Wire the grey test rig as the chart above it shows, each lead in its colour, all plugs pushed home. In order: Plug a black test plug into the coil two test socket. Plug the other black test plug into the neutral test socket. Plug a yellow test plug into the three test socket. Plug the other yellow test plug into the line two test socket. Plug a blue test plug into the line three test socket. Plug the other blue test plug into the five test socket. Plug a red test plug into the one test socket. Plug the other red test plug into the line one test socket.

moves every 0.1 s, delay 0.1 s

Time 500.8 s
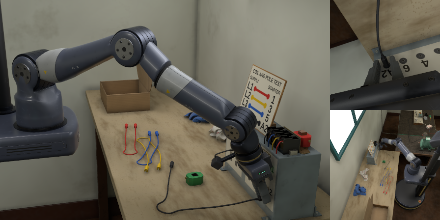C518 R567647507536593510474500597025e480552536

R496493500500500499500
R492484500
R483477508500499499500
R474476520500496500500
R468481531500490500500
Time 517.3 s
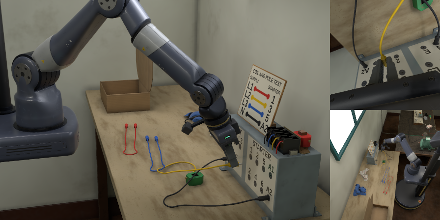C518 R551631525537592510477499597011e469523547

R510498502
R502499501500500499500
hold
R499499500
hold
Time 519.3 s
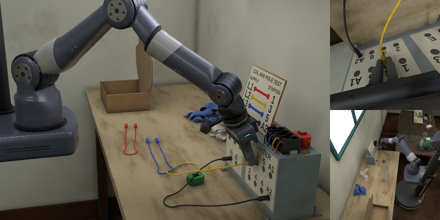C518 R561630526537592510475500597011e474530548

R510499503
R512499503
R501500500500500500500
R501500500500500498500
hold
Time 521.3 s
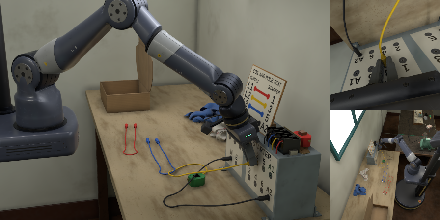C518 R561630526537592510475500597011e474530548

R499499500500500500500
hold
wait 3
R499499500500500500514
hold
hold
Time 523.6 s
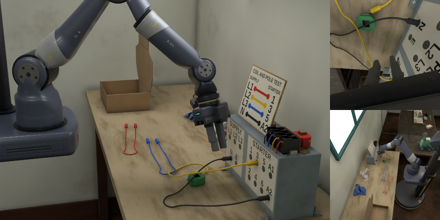C518 R541629548523592469576503565025e468515570

R484510518499534497500
R484511519499534498500
R484511519499533499500
R484512519499534499500
R484515519499533499500
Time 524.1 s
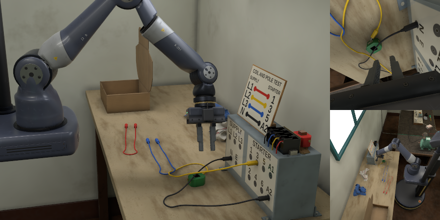C518 R532635558503591458600501508025e473520579

R483520521499531500500
R486523517500524500500
R493522507500513500500
R497515501500505500500
R499506499
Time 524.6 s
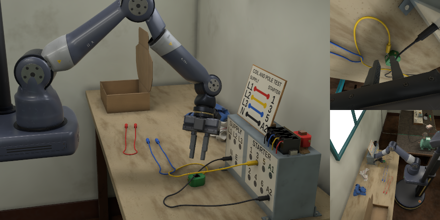C518 R526647566485590460594500466025e479529584

hold
hold
hold
R501506498501499500500
R504513496501498500500
R506519494500498500500
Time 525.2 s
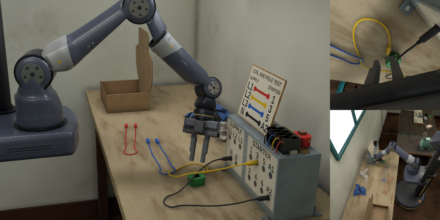C518 R527649565486591460594500466025e481531584

R506521493500497500500
R503518494
R500513496
R499506498500500499500
hold
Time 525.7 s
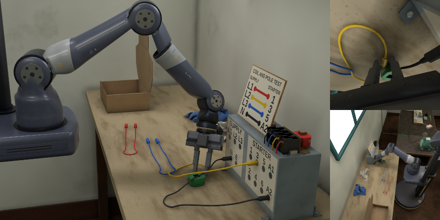C518 R529658563487591460595501469025e485539583

hold
R499499500500500500475
hold
hold
hold
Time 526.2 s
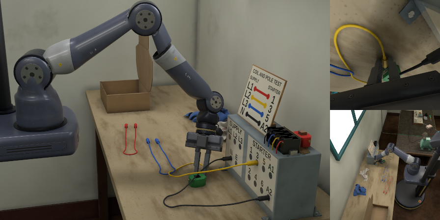C518 R529659563487591460595500469012e485539583

hold
hold
R498492502
R497483505500499500500
R498473505500493500500
R499469504500486500500
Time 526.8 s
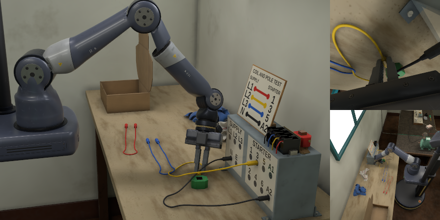C518 R529655564487591460595500470011e483536583

R502474500501477501500
R504484497501470502500
R505488496500467502500
R505489496501467503500
R505490496502467505500
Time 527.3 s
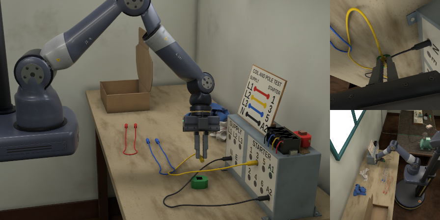C518 R530644564504591458599503515011e476524584

R505491496502467506500
R504491497503468506500
R504491498504468506500
R505491498505467504500
R506491498506467502500
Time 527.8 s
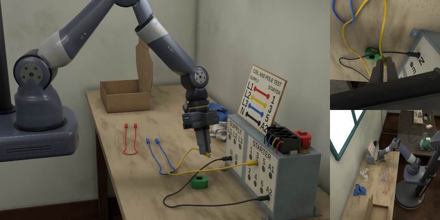C518 R533639562517594470571510570011e471518579

R506491498506467499500
R507491499505467495500
R507491499504469493500
R507492499503471493500
R509492500502471493500
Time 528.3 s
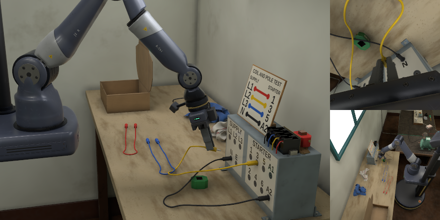C518 R537634562533594494518501598011e466513571

R513490501501471493500
R516491502500478495500
R517495503500489497500
R513498503
hold
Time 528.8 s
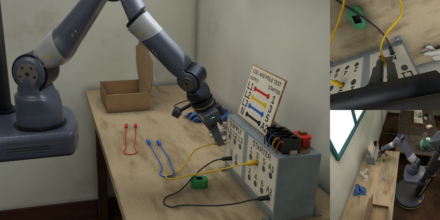C518 R545630562541591510477499597011e466514566

hold
hold
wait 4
R500499501
R501499501
R503499501
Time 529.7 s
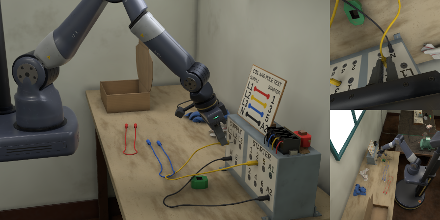C518 R546630562541591510476499597011e467514566

R504499502
R504499502
R504499501
R505499501
R505500502
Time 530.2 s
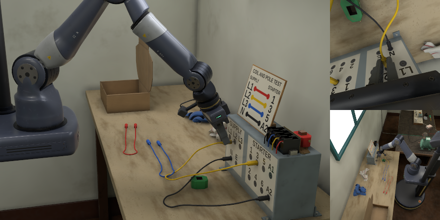C518 R548630563541591510476499597011e468515566

R506500502
R506500502
R508500502
R509500503
R510500503
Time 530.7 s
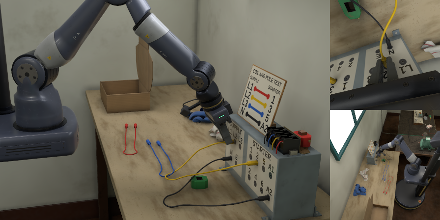C518 R550630564540591510476499597011e469516567

R510500503
R512500504500500498500
R501500500500500500500
R501500500500500498500
hold
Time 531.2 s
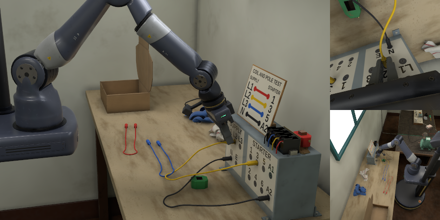C518 R551630564538592510476499597011e469517567

hold
hold
hold
R501500501500500498500
hold
hold
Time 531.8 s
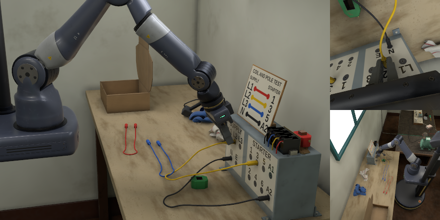C518 R551630564541591510476500597011e469516567

R500500500500500500500
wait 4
R499499500
hold
hold
hold
R499499500500500500514
hold
hold
hold
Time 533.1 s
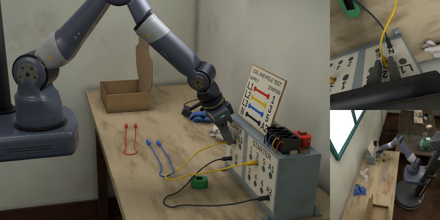C518 R551630564541591510476500597022e469516567

R498497500
R495489499
R489483503501499500500
R477482514501495503500
R468485526501489505500
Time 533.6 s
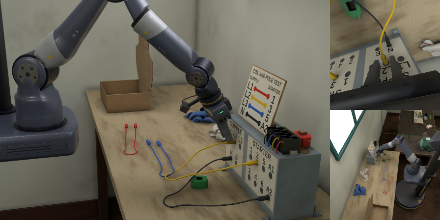C518 R549626564541591511476500597025e466513567

R465494533501480505500
R466503535501474503500
R470508535501471500500
R471510535501470499500
R472510534501471498500
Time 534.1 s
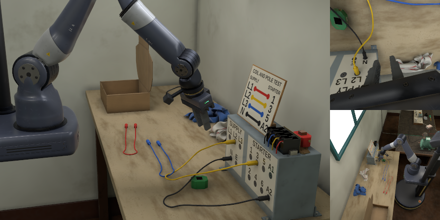C518 R531625582528593525441497580025e459507572

R473511534500470497500
R473512532500470497500
R472514532500470498500
R472514532500470499500
R472515533500470500500
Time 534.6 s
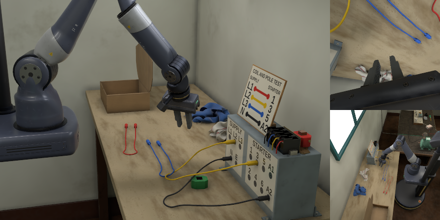C518 R516632600514592537407500536025e461508578

R473515531499471500500
R472516531499472500500
R472518532500476500500
R474521530500481500500
R483519521500489500500
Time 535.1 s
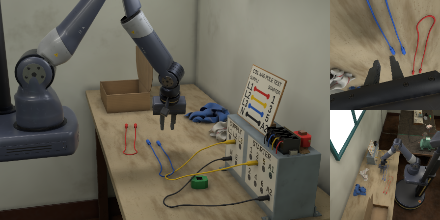C518 R501641618494593537401500483025e465513589

R490515512
R496507504500500500500
hold
hold
hold
hold
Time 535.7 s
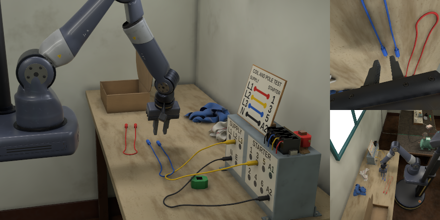C518 R497647625490593536403500474025e468517595

hold
R500499500
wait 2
R499506500500499500500
R498513502
R498520504500498500500
R498523504
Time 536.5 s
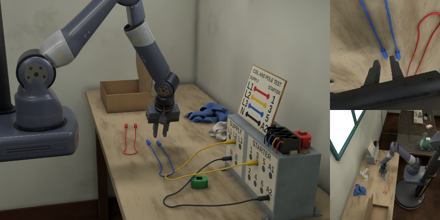C518 R496651626490593536404500473025e469519595

R498519503500499500500
R498512502
R498506501
hold
R500499500
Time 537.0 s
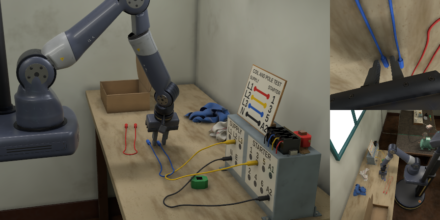C518 R496659627489593536404500471025e474526598

R500499500500500499475
hold
R499499499
hold
hold
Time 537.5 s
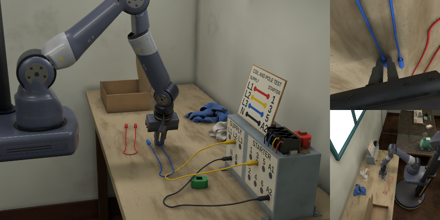C518 R496659628490593536404500471011e474526598

hold
R500490500
R500478499500501500500
R502466495500505500500
R505459489500510500500
R513464476500517501500
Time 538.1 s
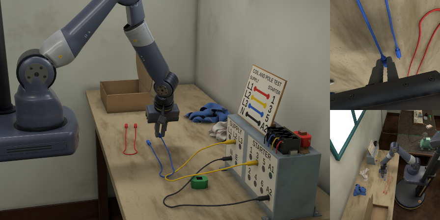C518 R497648626492593536403501477011e469519596

R520474463500522501500
R524481456500526500500
R525485455500528500500
R525487456500528501500
R525487455500528501500
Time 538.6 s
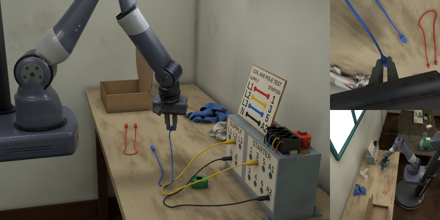C518 R508636605508593537402499522011e462509582

R524488454499528501500
R524489454499528502500
R524490455499527502500
R523491455499527502500
R524492454499528502500
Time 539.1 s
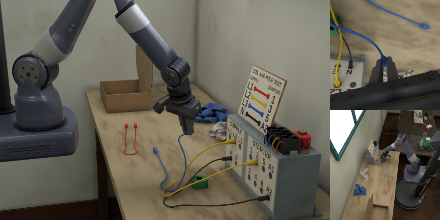C518 R522630580522593528427497568011e459507571

R524493453499528502500
R524498453499526500500
R526503455498524498500
R534507467498518497500
R540508482498512496500
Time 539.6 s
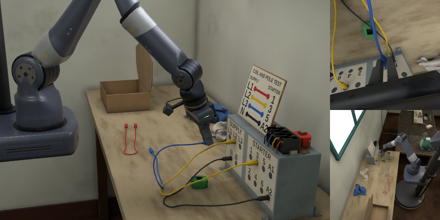C518 R536629555532594513468498595011e462510562

R535506495499506497500
R524501502
R511499503500500499500
R502499502
hold
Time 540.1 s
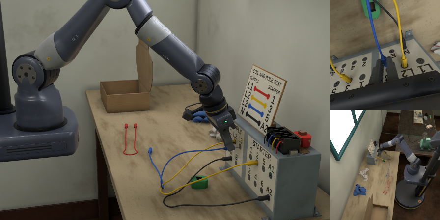C518 R550631553536593510475500597011e469518561

hold
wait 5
R500499501
R501499501
R502499501
R504499501
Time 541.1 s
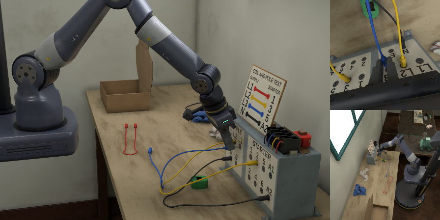C518 R550631553536593510475500597011e470518561

R505499502
R504499502
R506499502
R506500502
R507500502
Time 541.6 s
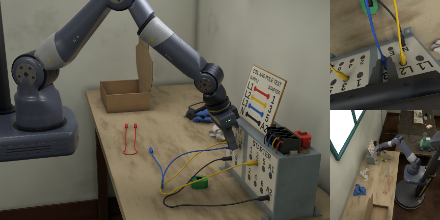C518 R553630554536593510475500597011e471519562

R507500502
R508500503
R510500503
R511500503
R512500504
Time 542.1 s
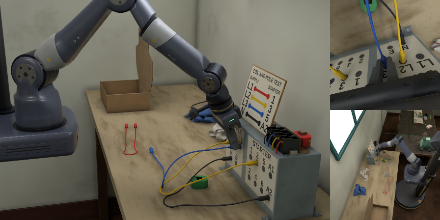C518 R554630554535593510475499597011e472520562

R512500504
R501500500500500500500
R501500500500500498500
hold
hold
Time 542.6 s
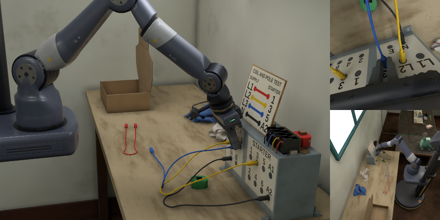C518 R554631554535593509475500597011e472520562

hold
hold
R501500501500500498500
hold
R500500501
hold
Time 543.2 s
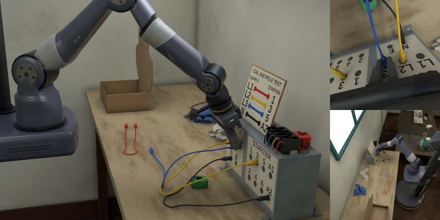C518 R554631554536593509475500597011e472520562

hold
R500500501500500500514
hold
hold
hold
R497494500
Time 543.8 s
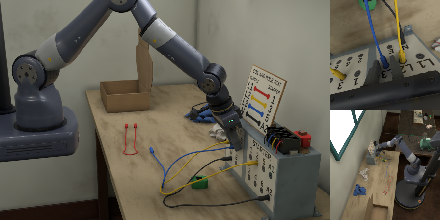C518 R555631555536593509475500597025e472520562

R494487499
R485482503500498500500
R473481512501495500500
R465486522501489500500
R461495529500481501500
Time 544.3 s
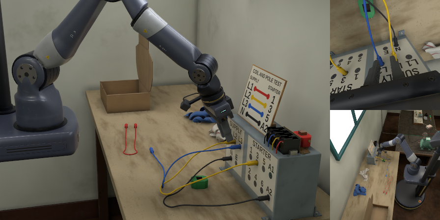C518 R546623558536593512470500595025e466513564

R461503532500475501500
R463508532500473500500
R464510532501472499500
R465512531501471499500
R465513531500471500500
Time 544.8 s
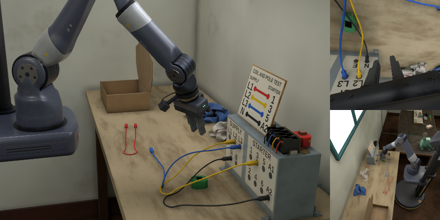C518 R526627576526593527429500570025e459507568

R465513531500471500500
R465514531500471500500
R465515530500472500500
R465515530500472500500
R465516530501471500500
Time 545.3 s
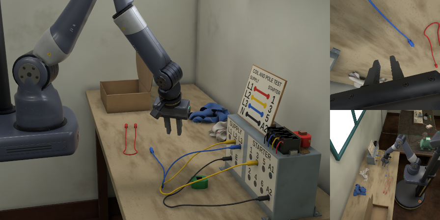C518 R507635593509593536403500523025e460507573

R466518529501474500500
R467520529500480500500
R474519524500487500500
R484516515500494500500
R492512508
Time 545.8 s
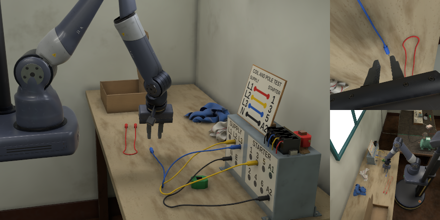C518 R491645608495593537401500485025e465511583

R497505503
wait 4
R500499499
hold
R500500499
hold
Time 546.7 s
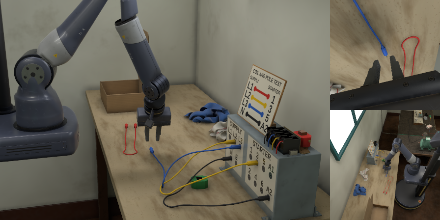C518 R490648609495593537401500485025e466513584

hold
R499506500500499500500
R499513501
R498519503500498500500
R498522504
R499518503500499500500
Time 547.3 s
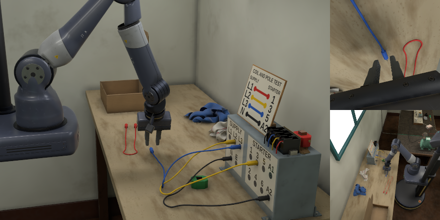C518 R490653610494593537401500483025e470518585

R499512502
R499506501
hold
R499499500
R499499500500500500475
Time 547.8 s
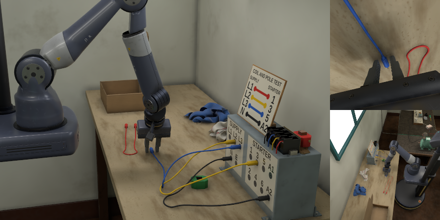C518 R490659611493593537402500482025e474523587

hold
hold
hold
hold
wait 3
R500490499
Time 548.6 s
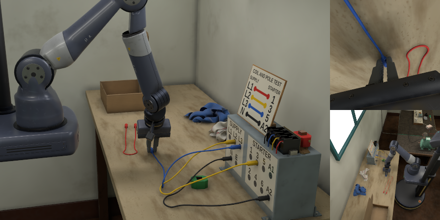C518 R490659611493593537402500482011e474523587

R500479499
R501467496500503501500
R505460491500506502500
R514465478500510501500
R522474465500514500500
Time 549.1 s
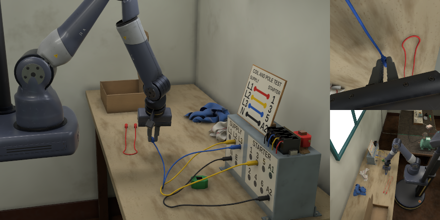C518 R491646609494593537401499487011e466512584

R527481458500518499500
R529483457500521499500
R529485457500522499500
R529486456500522499500
R529487455500522500500
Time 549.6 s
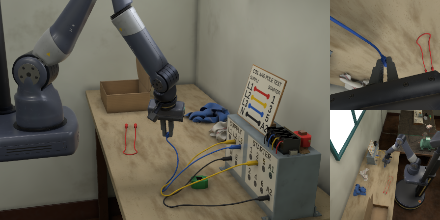C518 R505635587508593537402500521011e460507570

R529487455500522500500
R529488455499522500500
R528488455499522500500
R528488455500522500500
R528489455500522500500
